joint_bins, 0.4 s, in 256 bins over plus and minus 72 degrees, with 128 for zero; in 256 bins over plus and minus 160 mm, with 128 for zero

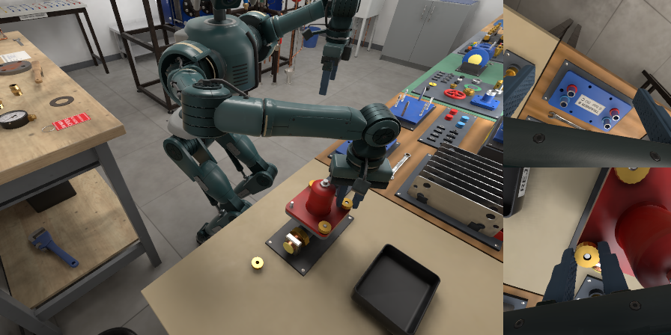R joints 109 47 -112 76 -75 85 99, 544 -331 900, 1 1 -100, -96 -29 -1, 25. L joints 115 17 -89 94 -65 96 -100, 395 10 1022, 0 0 -100, 0 100 0, 110. Torso joints 282. Base. Camera 507 -779 1354, -31 67 -67, 90 43 1

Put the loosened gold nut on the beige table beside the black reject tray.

125 128 132 127 126 131 36 0 128 128 128 128 128 128 128 255 127 128 128 128
